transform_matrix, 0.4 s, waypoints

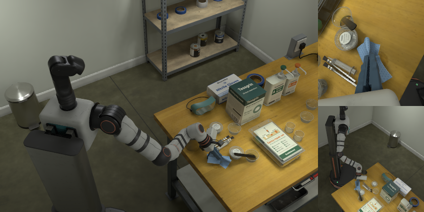R 298 -609 44, -2 -61 -79, -100 3 0, 2. Camera -770 -603 1458, 68 19 -71, 25 -97 -2
matrix: -0.025 -1.000 -0.018 0.298 -0.790 0.031 -0.613 -0.609 0.613 -0.001 -0.790 0.044; gripper: 0.002

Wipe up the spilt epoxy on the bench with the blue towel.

matrix: -0.031 -0.999 -0.024 0.297 -0.785 0.040 -0.619 -0.608 0.619 -0.001 -0.785 0.021; gripper: 0.000
